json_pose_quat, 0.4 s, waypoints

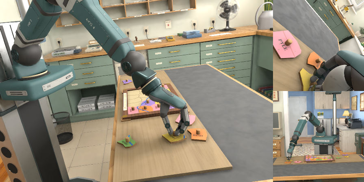R 697 -138 33, 0 -20 -98, 100 4 0, 5, tips 15 36 124, 24 55 125, 6 57 125. Camera 814 -698 377, -35 87 -34, 94 33 -12
{"arm": {"position": [0.697, -0.138, 0.033], "rotation": [0.070, 0.691, 0.716, -0.070], "gripper": 0.005, "thumb": [0.015, 0.036, 0.124], "index": [0.024, 0.055, 0.125], "middle": [0.006, 0.057, 0.125]}}

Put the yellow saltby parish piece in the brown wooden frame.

{"arm": {"position": [0.666, -0.118, 0.063], "rotation": [0.030, 0.741, 0.670, -0.031], "gripper": 0.000, "thumb": [0.016, 0.041, 0.123], "index": [0.023, 0.053, 0.124], "middle": [0.006, 0.054, 0.124]}}
